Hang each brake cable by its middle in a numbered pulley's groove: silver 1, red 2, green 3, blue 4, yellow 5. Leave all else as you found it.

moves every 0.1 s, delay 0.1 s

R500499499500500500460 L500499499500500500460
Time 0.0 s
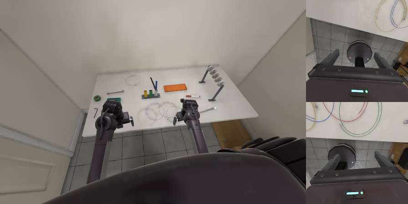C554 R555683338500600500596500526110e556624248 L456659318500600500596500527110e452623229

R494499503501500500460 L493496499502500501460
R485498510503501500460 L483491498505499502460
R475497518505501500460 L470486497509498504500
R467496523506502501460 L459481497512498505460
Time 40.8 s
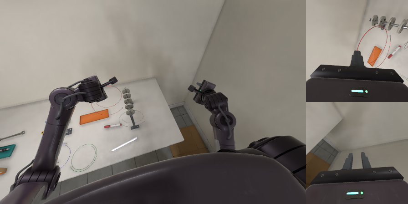C554 R566614362503550587533418546026e567621231 L431607354472565571533576444000e411609249

L502492500498507504500
L502495500499505502500
L502497499
hold
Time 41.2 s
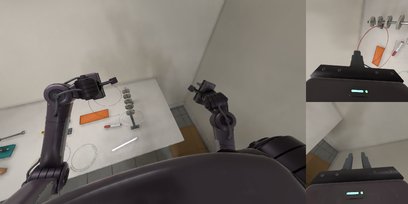C554 R566614362503550587533418546026e567621231 L432604355477565572521576439000e416610251

L500499498500500500500
hold
hold
hold
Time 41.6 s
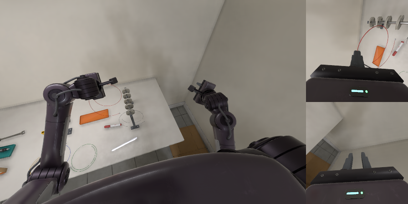C554 R566614362503550587533418546026e567621231 L432604355477565573520576438000e417610251

hold
hold
hold
hold
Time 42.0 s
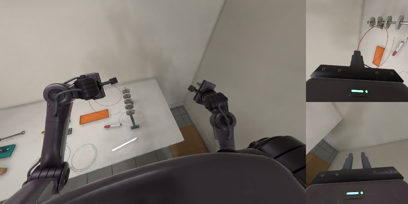C554 R566614362503550587533418546026e567621231 L432604355477565573520576438000e417610251

hold
hold
hold
hold
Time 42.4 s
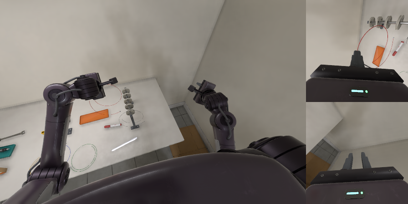C554 R566614362503550587533418546026e567621231 L432604355477565573520576438000e417610251

hold
hold
hold
hold
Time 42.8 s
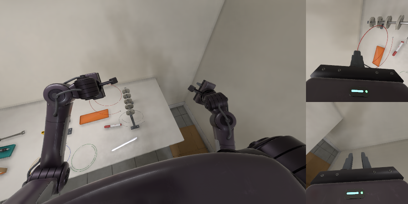C554 R566614362503550587533418546026e567621231 L432604355477565573520576438000e417610251

hold
hold
hold
hold
L509499502
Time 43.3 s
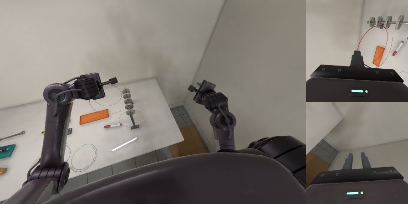C554 R566614362503550587533418546026e567621231 L432604355477565573520576438000e417610251

L519500506
L529502509499500500500
L536503511
L540503513499501500500
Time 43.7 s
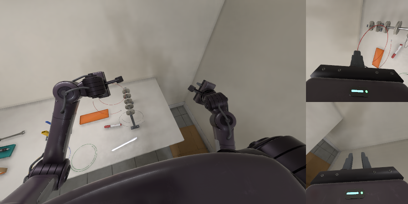C554 R566614362503550587533418546026e567621231 L442605359477566572520575438000e418607258

L541504514
L540506513498500500500
L538509511497500499500
L536514509496501498500
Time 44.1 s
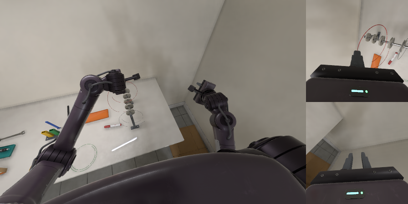C554 R566614362503550587533418546026e567620231 L460608365477568570520574435000e424603267

L532519508495501498500
L527523507493500498500
L522526505492500498500
L515529501492500497500
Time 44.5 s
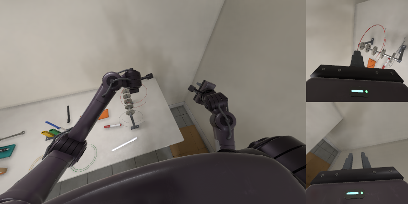C554 R566614362503550587533418546026e567620231 L473617370479575563522567429000e432600273

L509531499491501497500
L503533496490501497500
L499533494490501497500
L494530492491501497500
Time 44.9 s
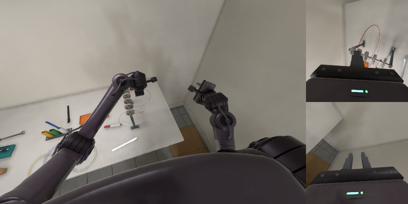C554 R565614362503550587533418546026e567620230 L477630370483583554524556421000e436601273

L492526491492501498500
L487522488493501499500
L483516486493502499500e498505495
L481512485494502499500
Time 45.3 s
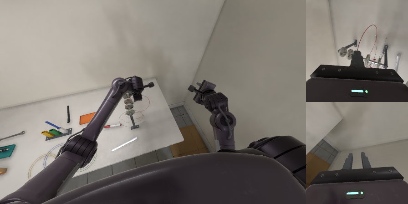C554 R565614362503550587533418546026e567621230 L472643365486590542524544413000e437605270

L481508485495502499500
L483507485496502499500
L485505488497502499500
L487505490497501500500
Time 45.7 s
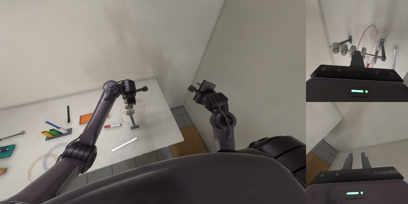C554 R566614362503550587533418546026e567620231 L465647360489593536521537410000e437608265

L490505492497500500500
L494503496
L497502498
L498501498
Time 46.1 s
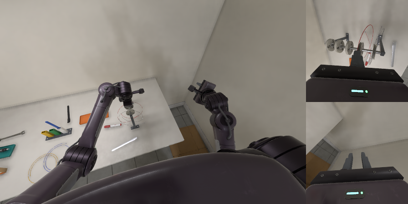C554 R566614362503550587533418546026e567621231 L461649358489594533521534408000e437609264

hold
hold
hold
hold
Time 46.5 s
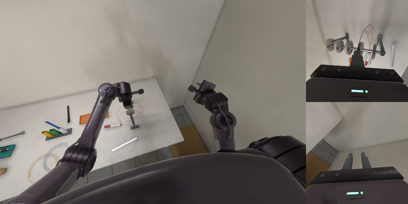C554 R566614362503550587533418546026e567621231 L461649357489594533521534408000e437609264

hold
L499499498
hold
hold
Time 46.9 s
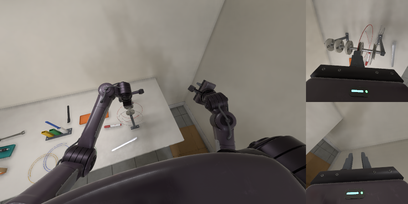C554 R566614362503550587533418546026e567621231 L461649357489594533521534408000e437609264

hold
hold
hold
L499501499
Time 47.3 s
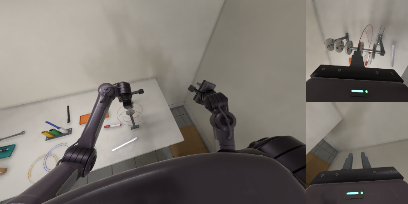C554 R566614362503550587533418546026e567620231 L461649357489594533521534408000e437609264

L500503499
L500504498500499499500
L500505498500498499500
L501504499
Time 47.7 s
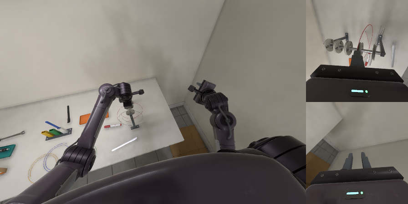C554 R566614362503550587533418546026e567621231 L461651357490594533522534409000e435609264

L501502499
hold
hold
L499501498500499499510
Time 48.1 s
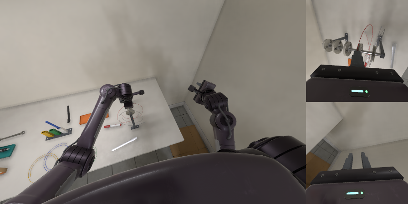C554 R566614362503550587533418546026e567621231 L462652358489594533523534409000e435609264

L499500498500499499507
L500497498
L500493498
L500486498502499500500
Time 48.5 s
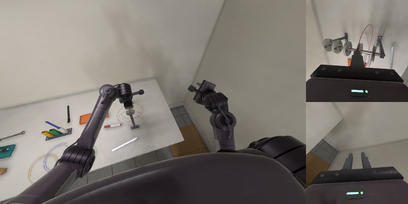C554 R566614362503550587533418546026e567621231 L462651357490594532524534409004e437609264

L500480498506498501522
L500478498508498502500
L499478497509498502500
L499482498509498501500
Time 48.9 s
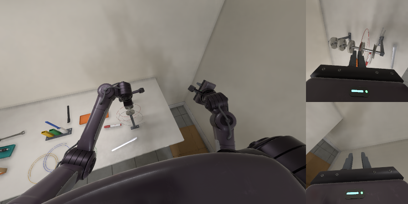C554 R566614362503550587533418546026e567621230 L462644357488591539525541412004e436610262

L499489498507498501500
L499494498
hold
hold
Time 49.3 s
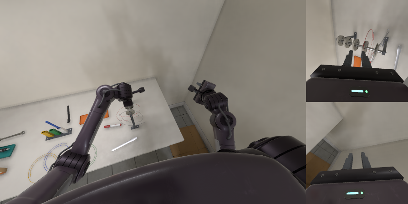C554 R566614362503550587533418546026e567621231 L462639357485587547527550417026e431611260

hold
hold
hold
hold
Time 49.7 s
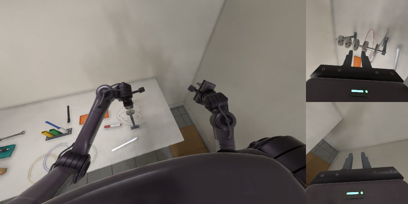C554 R566614362503550587533418546026e567621231 L462639357485587547527549417026e431611260

hold
hold
hold
hold
